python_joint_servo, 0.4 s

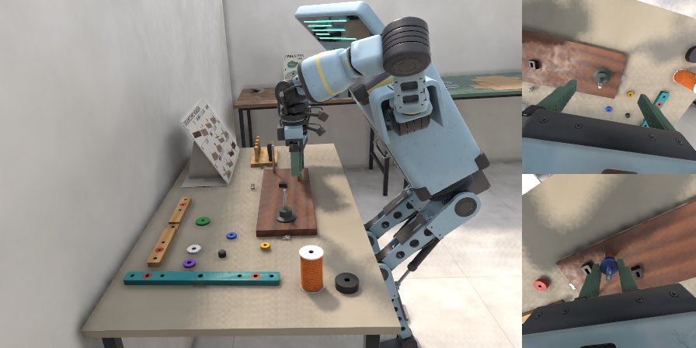R joints 117 8 -88 107 -93 93 -70, 386 37 89, -1 -1 -100, 19 98 -1, 30. L joints 16 133 16 123 124 -66 37, 409 335 209, 0 0 -100, 1 100 0, 110. Torso joints 341. Base. Camera 420 1377 617, 8 -92 -38, -100 -5 -7
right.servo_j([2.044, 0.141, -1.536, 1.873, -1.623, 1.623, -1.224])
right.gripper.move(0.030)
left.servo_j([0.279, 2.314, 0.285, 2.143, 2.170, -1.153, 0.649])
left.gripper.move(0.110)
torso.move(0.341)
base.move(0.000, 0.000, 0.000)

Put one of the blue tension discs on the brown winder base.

right.servo_j([2.019, 0.142, -1.561, 1.870, -1.655, 1.602, -1.227])
right.gripper.move(0.000)
left.servo_j([0.277, 2.314, 0.285, 2.142, 2.170, -1.153, 0.648])
